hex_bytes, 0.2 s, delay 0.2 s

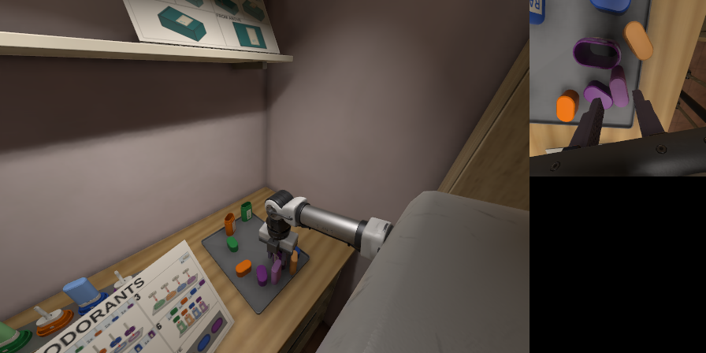R 41 528 367, 0 100 0, 87 0 -49, 38. Base. Head -42 31. Camera 650, 0 51 86, 100 0 0

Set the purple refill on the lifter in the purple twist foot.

7FA80A92480080080EA7D800800800800800
